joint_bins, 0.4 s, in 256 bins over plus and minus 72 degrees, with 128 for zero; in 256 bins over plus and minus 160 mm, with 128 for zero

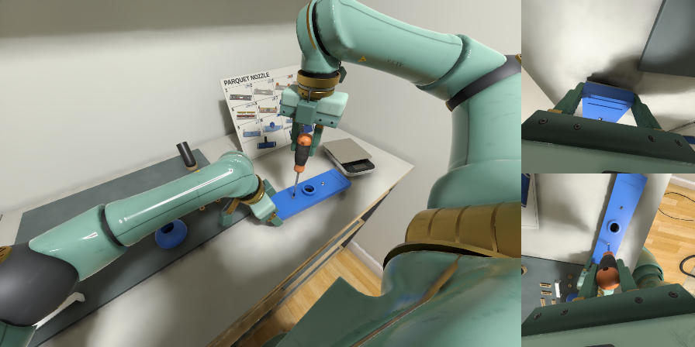R joints 137 73 -98 126 159 -130 -12, 390 -321 216, -1 0 -100, -91 -40 1, 31. L joints 91 -14 -90 78 102 -76 14, 399 -241 26, -7 -43 -90, 99 -15 0, 79. Torso joints 212. Base. Head -37 44. Camera 189 -49 448, 57 -43 -70, -60 -80 0

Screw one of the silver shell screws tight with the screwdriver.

128 128 128 127 129 127 128 51 128 128 128 128 128 128 128 161 128 128 128 128 128 128
